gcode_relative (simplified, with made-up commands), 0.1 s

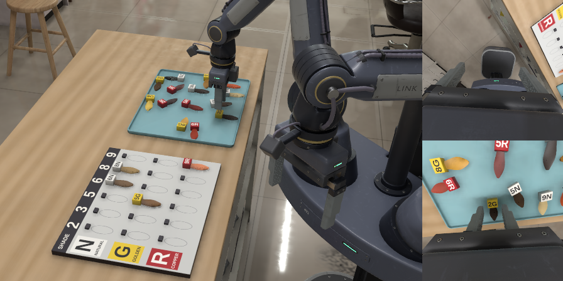R 113 -506 896, 0 0 -100, -77 -63 0, 36. L 432 109 1153, 0 0 -100, 0 -100 0, 110. Camera 952 540 1748, -49 -63 -59, -80 59 3

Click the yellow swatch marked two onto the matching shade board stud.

T1 G91 G1 X0.8 Y-0.2 Z-8.0
